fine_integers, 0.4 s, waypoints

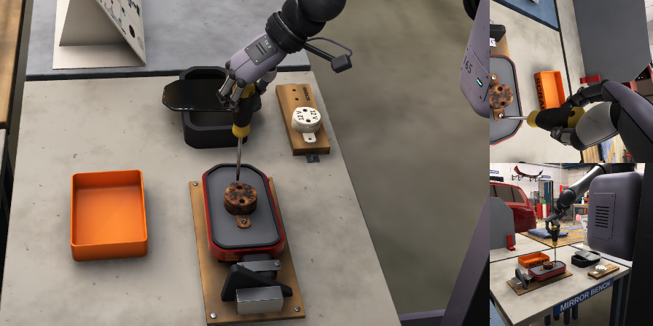R 456 -69 237, 11 -29 -95, 91 41 -2, 26, tips 13 18 104, 20 56 105, 5 57 105, -8 36 46. Base. Camera 665 870 969, -17 -73 -67, -98 18 6
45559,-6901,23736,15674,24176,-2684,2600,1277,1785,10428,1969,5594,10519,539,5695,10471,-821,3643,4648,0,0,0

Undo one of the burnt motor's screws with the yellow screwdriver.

45761,-6998,23837,26957,12814,-4348,1081,1557,4529,9539,1851,4188,10027,454,4528,10065,-819,3647,4640,-63,0,-3
